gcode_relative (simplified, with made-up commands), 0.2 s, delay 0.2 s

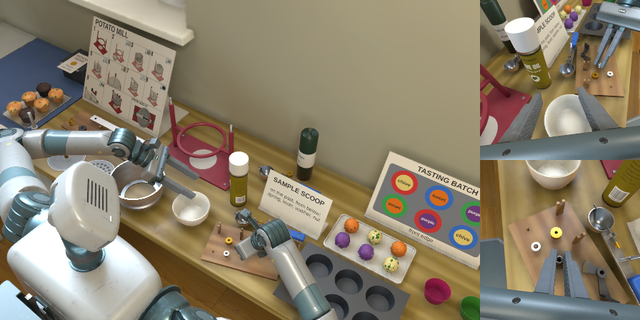R 502 -45 33, 15 50 -86, 96 -28 0, 13. L 536 175 141, 40 -65 -64, -85 -53 0, 68. Base. Camera -191 -546 1317, 56 41 -72, 60 -80 1

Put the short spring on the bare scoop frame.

T1 G91 G1 X3.2 Y-0.6 Z12.2 A0.0 B0.0 C0.0 S10.0
